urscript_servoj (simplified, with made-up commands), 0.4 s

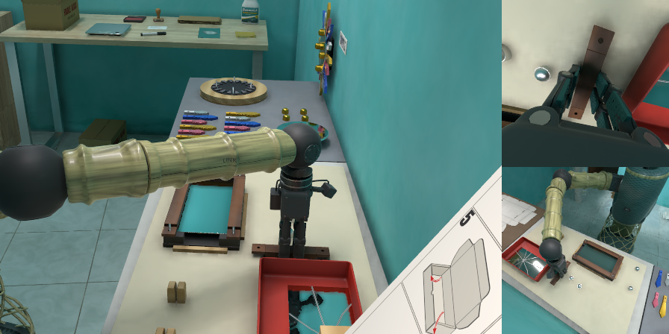R joints 109 23 65 63 -67 -84 -144, 954 -153 38, 1 0 -100, -2 -100 0, 30. Torso joints 407. Base. Camera 866 -1093 694, 0 89 -45, 100 2 3
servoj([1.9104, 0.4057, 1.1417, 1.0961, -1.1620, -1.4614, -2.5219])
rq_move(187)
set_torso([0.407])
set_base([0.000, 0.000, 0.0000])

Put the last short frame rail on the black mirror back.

servoj([1.9129, 0.4072, 1.1617, 1.0922, -1.1707, -1.4813, -2.5200])
rq_move(204)
set_torso([0.406])
set_base([0.000, 0.000, 0.0001])
